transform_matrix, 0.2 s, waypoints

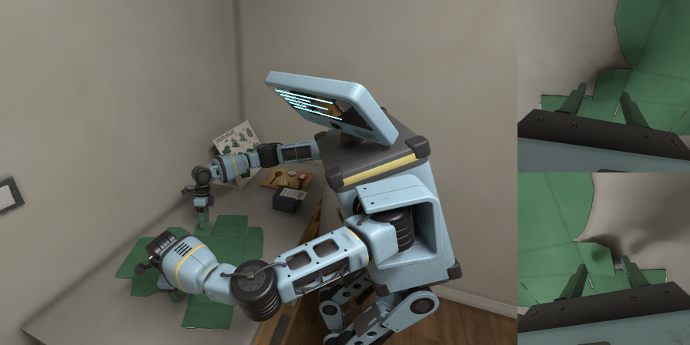R 638 -161 38, -1 20 -98, 3 -98 -20, 62. L 627 191 38, 1 -20 -98, 3 -98 20, 62. Base. Camera 304 798 754, 9 -89 -44, -100 -9 -2
right matrix: 1.000 0.025 -0.013 0.638 0.027 -0.978 0.205 -0.161 -0.007 -0.205 -0.979 0.038; gripper: 0.062
left matrix: 0.999 0.034 0.008 0.627 0.035 -0.979 -0.202 0.191 0.001 0.202 -0.979 0.038; gripper: 0.062
base: 0.000 0.000 0.000

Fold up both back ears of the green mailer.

right matrix: 1.000 0.025 -0.014 0.638 0.027 -0.974 0.226 -0.150 -0.008 -0.226 -0.974 0.027
left matrix: 0.999 0.032 0.012 0.628 0.033 -0.974 -0.224 0.181 0.005 0.224 -0.975 0.027
